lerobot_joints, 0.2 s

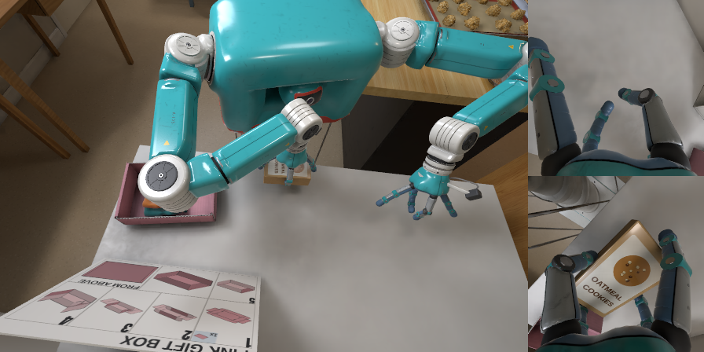R joints 84 31 -65 128 90 -97 126, 276 -51 864, -4 1 -100, 97 -22 -4, 69, tips 0 -41 123, 75 0 122, 0 41 123, -76 0 121. L joints 79 79 -75 131 63 -61 -120, 468 245 876, 52 -17 -84, 79 -28 54, 14, tips 0 14 123, 96 0 109, 0 -14 123, -96 0 108. Torso joints 336. Base. Camera 606 -216 1488, -45 13 -88, 19 98 5
{"right_j1.pos": 83.5, "right_j2.pos": 30.6, "right_j3.pos": -65.0, "right_j4.pos": 127.6, "right_j5.pos": 90.2, "right_j6.pos": -96.8, "right_j7.pos": 125.6, "right_grip.pos": 55, "right_thumb_x.pos": 0.0, "right_thumb_y.pos": -40.8, "right_thumb_z.pos": 123.2, "right_index_x.pos": 75.4, "right_index_y.pos": 0.0, "right_index_z.pos": 122.0, "right_middle_x.pos": 0.0, "right_middle_y.pos": 41.4, "right_middle_z.pos": 123.1, "right_ring_x.pos": -76.0, "right_ring_y.pos": 0.0, "right_ring_z.pos": 121.3, "left_j1.pos": 78.7, "left_j2.pos": 79.2, "left_j3.pos": -75.0, "left_j4.pos": 131.3, "left_j5.pos": 62.6, "left_j6.pos": -60.5, "left_j7.pos": -119.8, "left_grip.pos": 11, "left_thumb_x.pos": 0.0, "left_thumb_y.pos": 13.7, "left_thumb_z.pos": 123.3, "left_index_x.pos": 96.1, "left_index_y.pos": 0.0, "left_index_z.pos": 108.7, "left_middle_x.pos": 0.0, "left_middle_y.pos": -13.6, "left_middle_z.pos": 122.7, "left_ring_x.pos": -95.8, "left_ring_y.pos": 0.0, "left_ring_z.pos": 108.5, "t1.pos": 335.9, "forward.pos": 0.0, "left.pos": 0.0, "turn_left.pos": 0.0}

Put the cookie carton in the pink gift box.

{"right_j1.pos": 83.7, "right_j2.pos": 33.5, "right_j3.pos": -63.1, "right_j4.pos": 128.5, "right_j5.pos": 92.4, "right_j6.pos": -97.5, "right_j7.pos": 123.7, "right_grip.pos": 43, "right_thumb_x.pos": 0.0, "right_thumb_y.pos": -25.2, "right_thumb_z.pos": 119.9, "right_index_x.pos": 74.9, "right_index_y.pos": 0.0, "right_index_z.pos": 122.2, "right_middle_x.pos": 0.0, "right_middle_y.pos": 18.8, "right_middle_z.pos": 118.1, "right_ring_x.pos": -76.7, "right_ring_y.pos": 0.0, "right_ring_z.pos": 121.1, "left_j1.pos": 78.7, "left_j2.pos": 79.3, "left_j3.pos": -75.0, "left_j4.pos": 131.3, "left_j5.pos": 62.6, "left_j6.pos": -60.5, "left_j7.pos": -119.8, "left_grip.pos": 11, "left_thumb_x.pos": 0.0, "left_thumb_y.pos": 13.7, "left_thumb_z.pos": 123.4, "left_index_x.pos": 95.9, "left_index_y.pos": 0.0, "left_index_z.pos": 109.1, "left_middle_x.pos": 0.0, "left_middle_y.pos": -13.6, "left_middle_z.pos": 122.7, "left_ring_x.pos": -95.2, "left_ring_y.pos": 0.0, "left_ring_z.pos": 109.1, "t1.pos": 336.0, "forward.pos": 0.0, "left.pos": 0.0, "turn_left.pos": 0.0}
